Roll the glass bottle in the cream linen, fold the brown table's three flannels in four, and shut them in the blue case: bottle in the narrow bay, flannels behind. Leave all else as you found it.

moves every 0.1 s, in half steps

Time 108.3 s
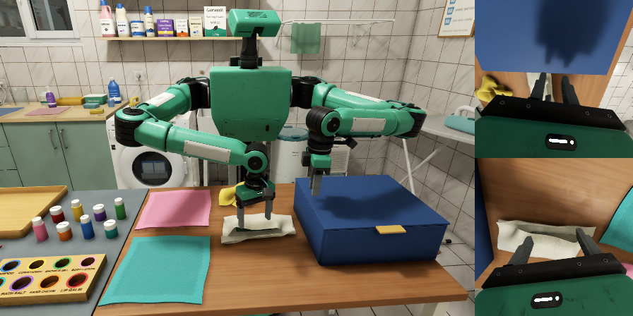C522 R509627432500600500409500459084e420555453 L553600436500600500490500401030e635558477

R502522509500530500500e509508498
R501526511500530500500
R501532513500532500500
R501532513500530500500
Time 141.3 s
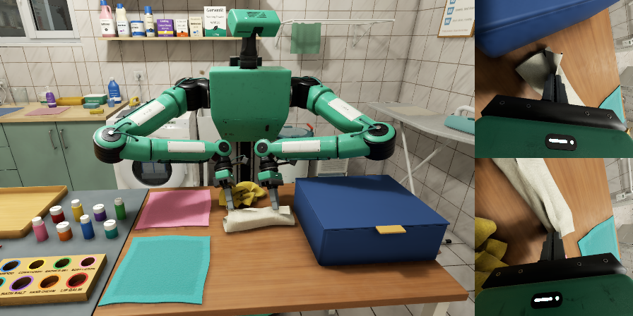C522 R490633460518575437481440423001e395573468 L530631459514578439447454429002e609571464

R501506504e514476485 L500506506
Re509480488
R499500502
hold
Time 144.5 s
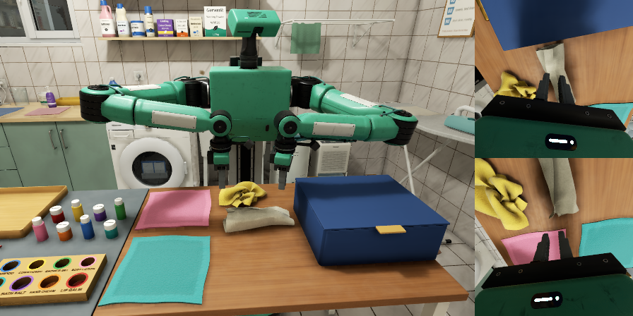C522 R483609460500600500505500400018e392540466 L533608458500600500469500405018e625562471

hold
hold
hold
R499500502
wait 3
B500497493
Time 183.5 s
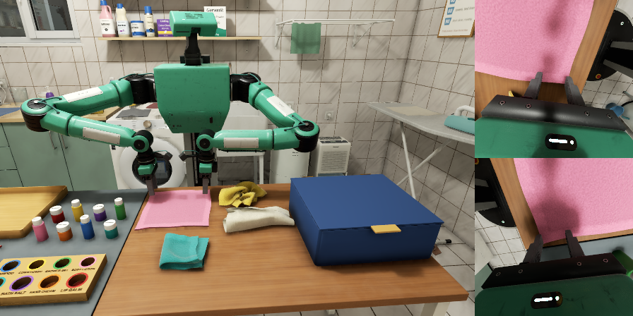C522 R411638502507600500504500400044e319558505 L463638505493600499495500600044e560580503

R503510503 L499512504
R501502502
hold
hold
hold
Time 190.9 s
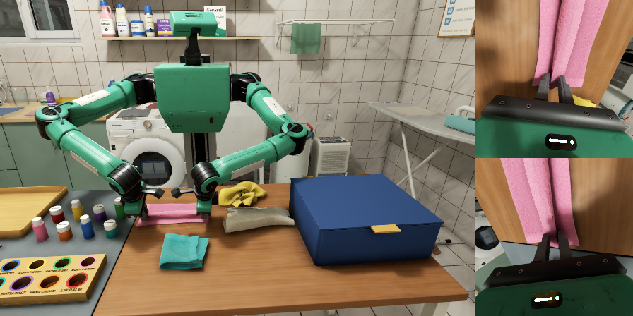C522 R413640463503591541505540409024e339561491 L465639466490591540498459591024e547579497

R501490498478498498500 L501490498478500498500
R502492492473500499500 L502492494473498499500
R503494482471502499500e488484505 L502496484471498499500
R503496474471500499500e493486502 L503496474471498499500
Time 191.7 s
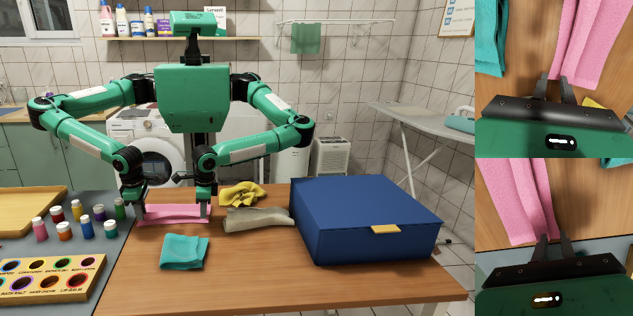C522 R414633454504600504505504400024e333553493 L466632457493600505496495600024e553572497

R502450492489504503500 L510448492488500497500
R502460499493510502500 L511454497494500498500
R502464501498514501500 L513456499499500498500
R503466505499514502500 L516458502
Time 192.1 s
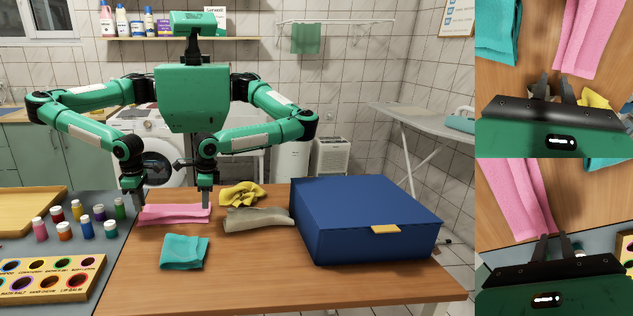C522 R414626454503600500498500400024e332549494 L468623456495600500496499600024e556567497

R504468507499516502500 L522460504499498498500
R504470509501516502500 L527462507
R504470509502516501500 L531462508501500498500
R505472512500516500500 L535464509
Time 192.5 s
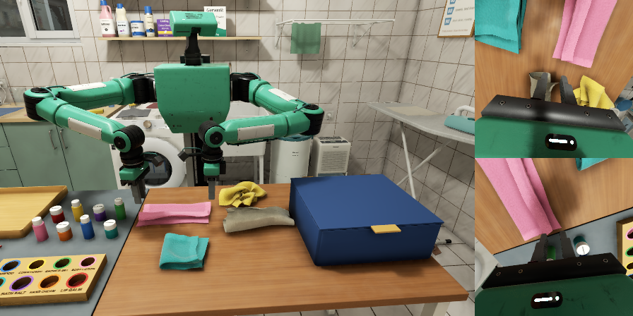C522 R415618455502600500484500401024e331546494 L475614457496600500495500600024e560562498

R507474514499516502500 L537464510501500496500
R508476517499514502500 L541466511
R507480520499514502500e502484499 L544468514501500498500
R506482522501516502500 L549470517501500498500
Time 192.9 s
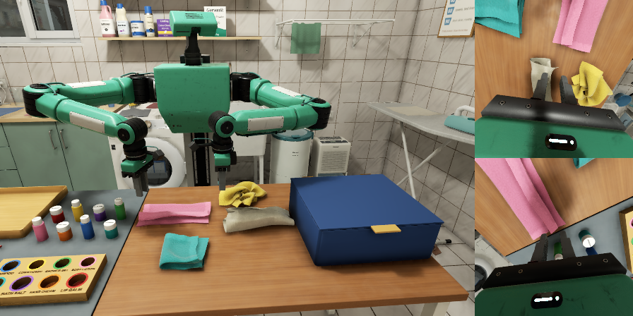C522 R416614459501600499473500404024e331543494 L484607460498600500495500600024e567558502

R508486525502516501500 L552470522501500496500
R507490527500514500500 L552474522
R504492522499512502500 L541480517
R504496518499508502500 L529486514501502498500
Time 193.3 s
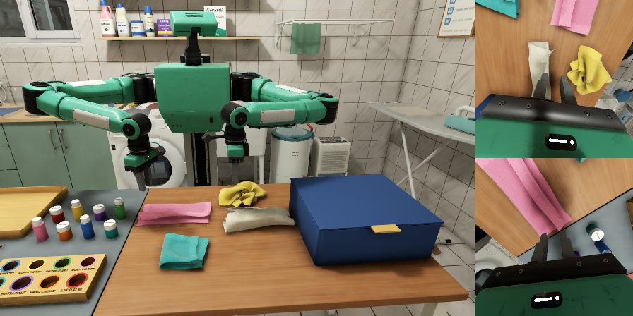C522 R418612464500600500463500407024e332541494 L494602464500600500495500600024e576555508

R503498511500504500500 L516494509
hold
hold
hold
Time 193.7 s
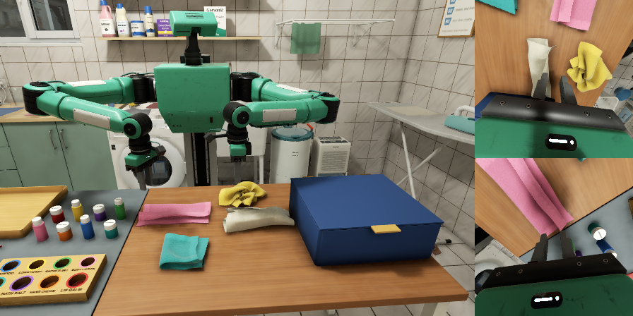C522 R418612465500600500462500407024e332541494 L496602464500600501496499600024e577555509

R505500505500508500540
R510504509500518500540
R513506512500526500540
R517508513500530500540
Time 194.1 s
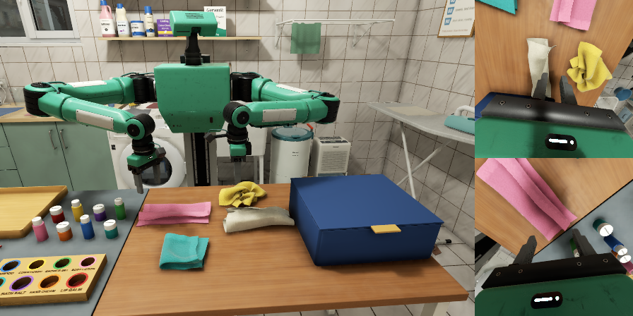C522 R420613466500600500449500414081e333542493 L496602464500600501496499600024e577555509

R519510513500532500540
R519512515500532500500
R519514515500532500500
R519514515500532500500
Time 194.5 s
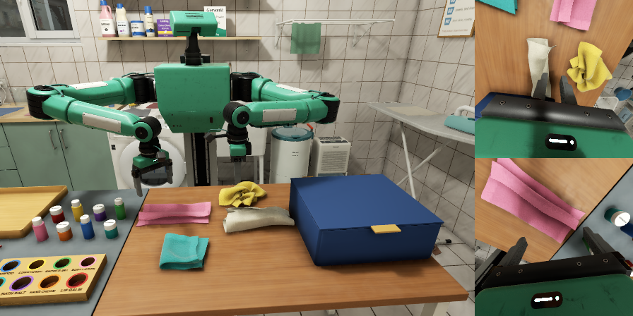C522 R425616469500600500429500430110e336544491 L496602464500600501496499600024e577555509

R519514515500532500500e517506490
R519514515500532500500e520504489 Le499494498
R521514516500532500500
R521514516500532500500 L499496502
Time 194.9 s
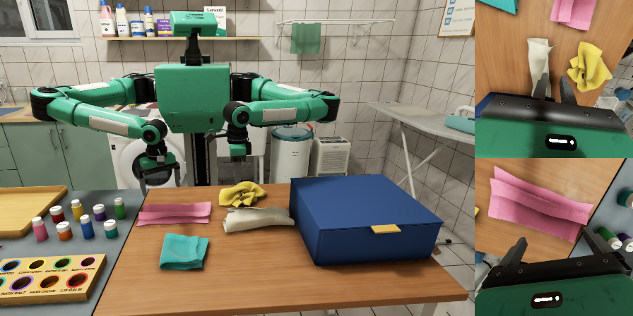C522 R429620472500600500414500450110e340545489 L496602464500600500496500600024e577554509

R520518518500532500500
R521518516500532500500
R521518516500532500500
R520520518500532500500
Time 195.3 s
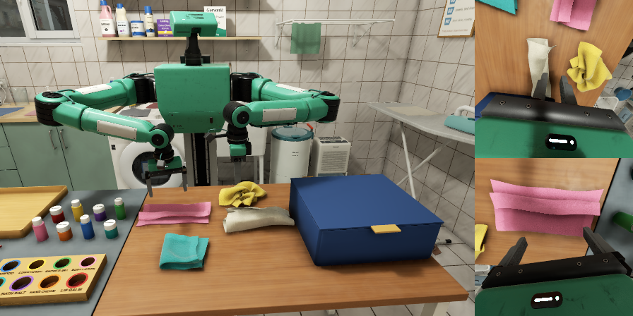C522 R434624475500600500404500473110e344548487 L496602464500600501496499600024e577554509

R522522518500532500500
R522522518498530499500
R517518515498524499500
R510510511500516500500
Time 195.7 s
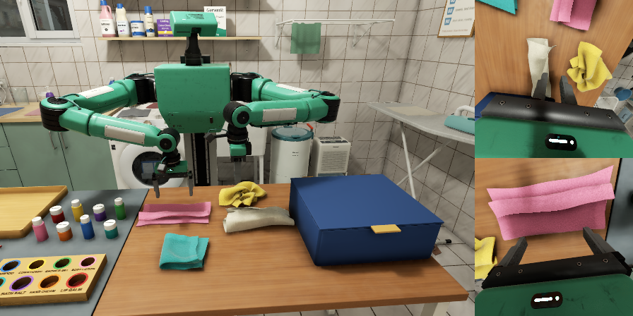C522 R438629478500600500400500493110e348552485 L496602464500600501496499600024e577554509

R505504505500508500500
hold
hold
R498498501500500500500
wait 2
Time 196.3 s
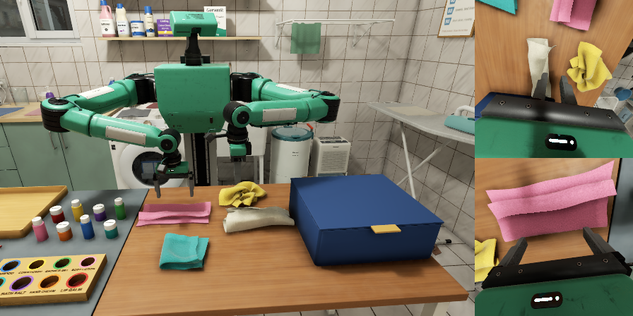C522 R438629479500600500400500495110e349553485 L496602464500600501496499600024e577554509

R496506501
R492514498
R489522495
R487526494e495508503
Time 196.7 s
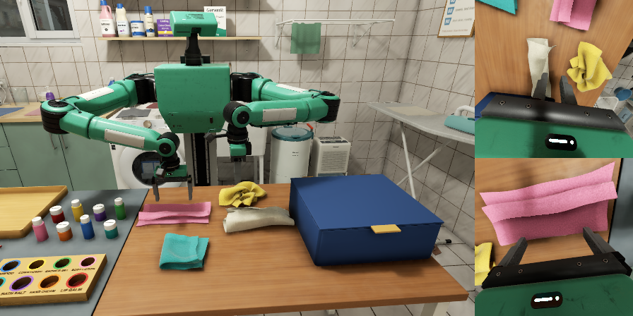C522 R437633478500600500400500495110e348554486 L496602464500600501496499600024e577554509

R486528492
R489524489
R490526485
R491524481
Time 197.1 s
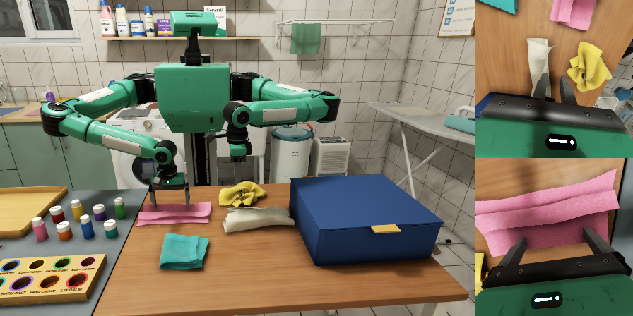C522 R434640474500600500400500495110e347557486 L496602464500600501496499600024e577553509

R494516478
R499506475
R501500471
R502498469
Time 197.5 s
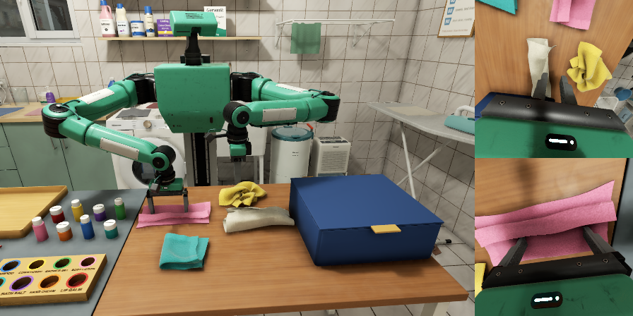C522 R434641468500600500400500495110e347558486 L496602464500600501496499600024e577553509

R502498469
R503498468
R501496467
R500494469
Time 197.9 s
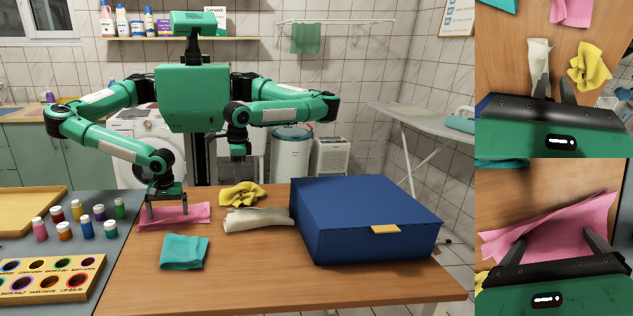C522 R434641460500600500400500495110e349558486 L496602464500600501496499600024e577553509

R500494469
R501492467
R503492468
R501490473
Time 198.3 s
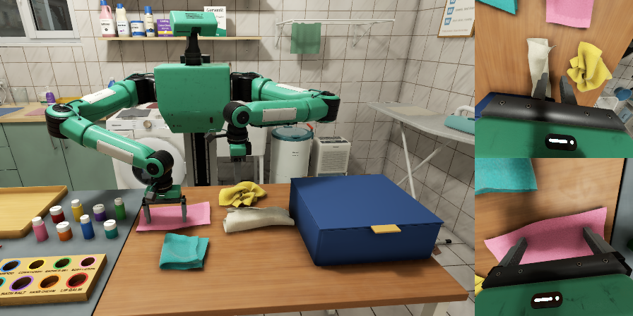C522 R435640453500600500400500495110e351558485 L496602464500600501496499600024e577553509

R499484481
R497478489
R495472495e501482498
R494468498
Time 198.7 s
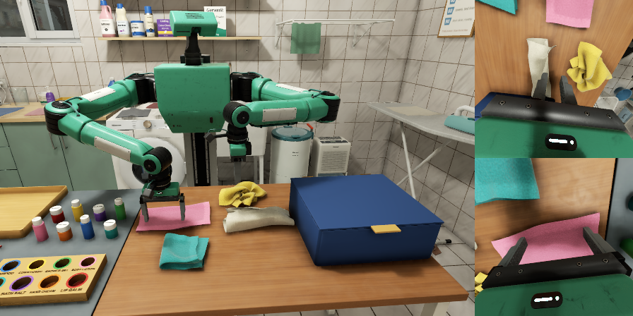C522 R434635450500600500400500495110e351555484 L496602464500600501496499600024e577553509

R496470499
R496476501
R498486501
hold
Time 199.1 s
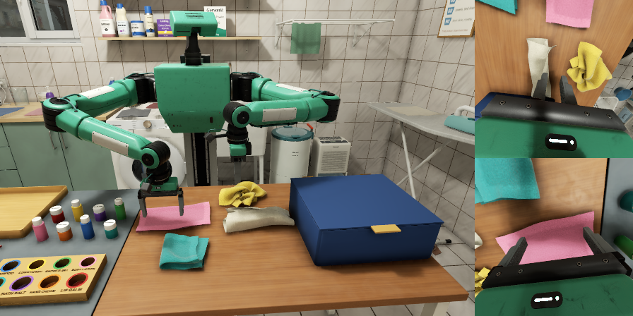C522 R434631450500600500400500495110e350552485 L496602464500600501496499600024e577553509

hold
R491500512500498500493
R480498521
R472498528500496500493
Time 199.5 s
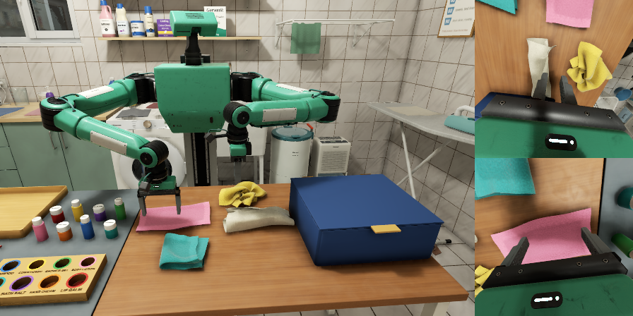C522 R431631453500600500400500494096e348552486 L496602464500600501496499600024e577553509

R467498529500494500500
R467500529500494500493
R468504527500494500500
R469516525500494500493
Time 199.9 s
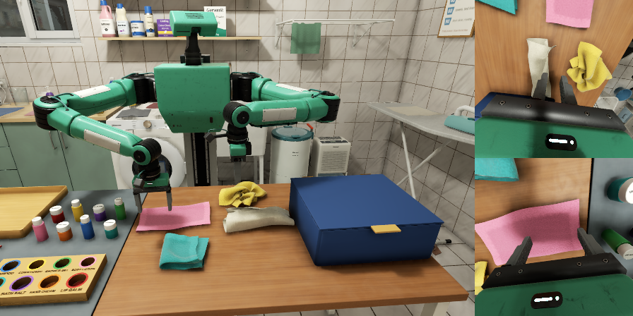C522 R424632459500600500401500489082e340552489 L496602464500600501496499600024e577553509

R471526521500496500500
R479526515500496500493
R487518511
R492508506499498502493
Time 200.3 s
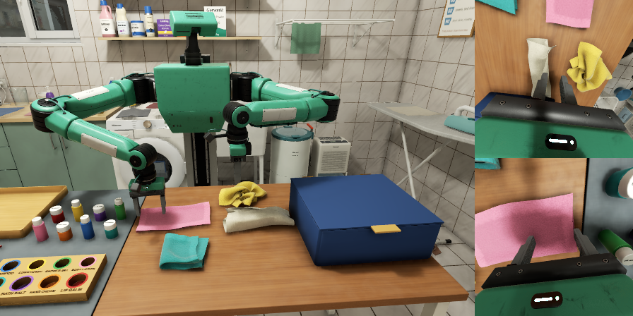C522 R420637461500600500401500487068e336554491 L496602464500600501496499600024e577553509

hold
R501498502500500500493
hold
R499500502500500500495
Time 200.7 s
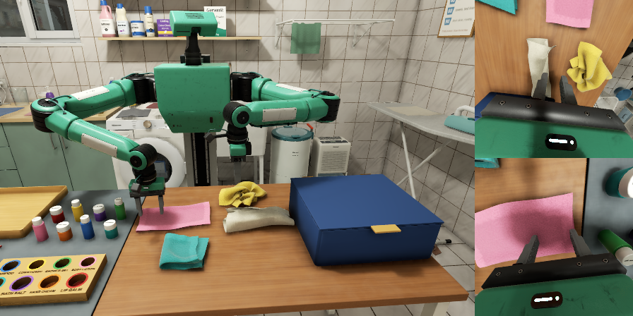C522 R420637462500600500401500487056e336555491 L496602464500600501496499600024e577553509

hold
R500500500
hold
hold
hold
